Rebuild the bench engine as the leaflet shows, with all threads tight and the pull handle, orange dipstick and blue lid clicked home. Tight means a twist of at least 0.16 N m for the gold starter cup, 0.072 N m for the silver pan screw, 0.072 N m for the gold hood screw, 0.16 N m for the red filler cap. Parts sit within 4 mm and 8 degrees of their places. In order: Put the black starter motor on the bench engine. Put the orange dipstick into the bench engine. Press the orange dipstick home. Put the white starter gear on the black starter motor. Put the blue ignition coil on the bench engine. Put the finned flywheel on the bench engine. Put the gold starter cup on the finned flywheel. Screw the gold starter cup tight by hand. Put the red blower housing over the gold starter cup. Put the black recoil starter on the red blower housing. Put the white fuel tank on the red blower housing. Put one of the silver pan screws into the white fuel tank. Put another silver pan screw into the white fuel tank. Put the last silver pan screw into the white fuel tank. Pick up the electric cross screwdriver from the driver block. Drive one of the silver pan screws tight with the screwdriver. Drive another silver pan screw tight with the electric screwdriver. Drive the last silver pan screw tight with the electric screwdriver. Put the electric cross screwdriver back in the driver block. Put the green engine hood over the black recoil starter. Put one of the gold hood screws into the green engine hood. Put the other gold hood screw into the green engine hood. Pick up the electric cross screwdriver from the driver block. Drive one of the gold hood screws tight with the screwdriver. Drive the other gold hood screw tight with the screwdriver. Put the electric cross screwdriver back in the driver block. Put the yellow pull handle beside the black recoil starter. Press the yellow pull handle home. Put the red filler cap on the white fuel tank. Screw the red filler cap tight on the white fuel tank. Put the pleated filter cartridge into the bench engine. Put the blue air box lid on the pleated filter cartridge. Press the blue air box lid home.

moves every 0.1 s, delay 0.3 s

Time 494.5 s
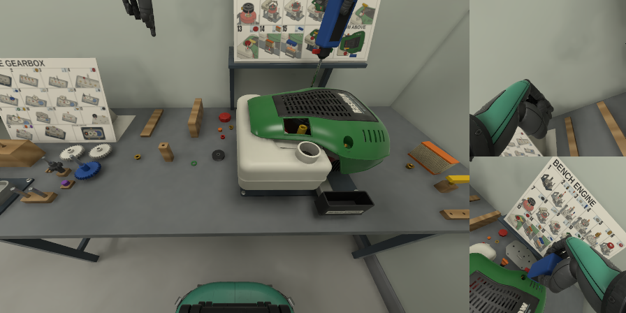C549 R552508363499600500479499598035t514520624i521570626m504571626r487571622l472566609e592510280 L438526398490598518521520404000t521456580i517452625m506457574r490460566l478461560e423506288 E500535

hold
hold
hold
R500499499
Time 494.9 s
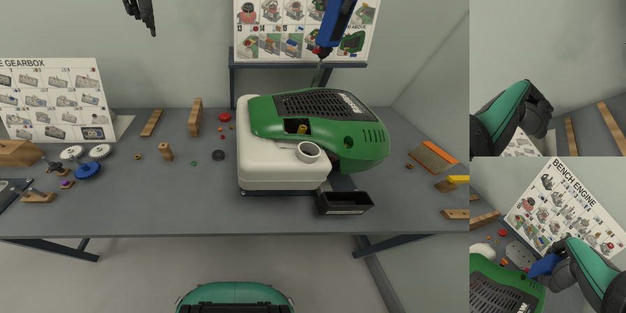C549 R552508363499600500479500598035t514520624i521570626m505571626r487571622l472566609e592509280 L438526398490598518521520404000t521456580i517452625m506457574r490460566l478461560e423506287 E500535

R500503499
R500506499
R500508500
R501508501
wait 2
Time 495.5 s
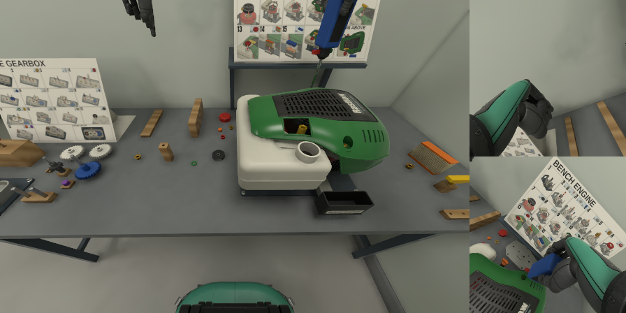C549 R552508363499600501479499598035t514520624i521570626m505571626r487571622l472566609e593510280 L438526398490598518521520404000t521456580i517452625m506457574r490460566l478461560e423506288 E500535

hold
hold
R501507501499501500500
hold
